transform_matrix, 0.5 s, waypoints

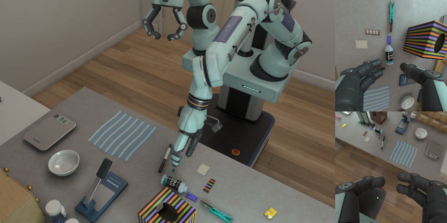R 498 -152 305, 40 13 -90, 38 -92 3, 26, tips 0 -25 159, 15 23 160, -15 23 160. L 805 123 142, 31 -6 -95, 95 11 31, 45, tips 0 35 177, 15 -33 178, -15 -33 178. Camera 1286 394 843, -60 -40 -69, -56 83 0
right matrix: 0.830 0.384 0.404 0.498 0.361 -0.923 0.135 -0.152 0.425 0.034 -0.905 0.305; gripper: 0.026; thumb: 0.000 -0.025 0.159; index: 0.015 0.023 0.160; middle: -0.015 0.023 0.160
left matrix: -0.090 0.946 0.313 0.805 0.992 0.113 -0.057 0.123 -0.089 0.305 -0.948 0.142; gripper: 0.045; thumb: 0.000 0.035 0.177; index: 0.015 -0.033 0.178; middle: -0.015 -0.033 0.178

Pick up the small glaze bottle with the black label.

right matrix: 0.889 0.214 0.405 0.498 0.173 -0.976 0.135 -0.152 0.424 -0.050 -0.904 0.305
left matrix: -0.089 0.969 0.232 0.817 0.993 0.104 -0.055 0.121 -0.078 0.226 -0.971 0.101; index: 0.015 -0.032 0.178; middle: -0.015 -0.032 0.178
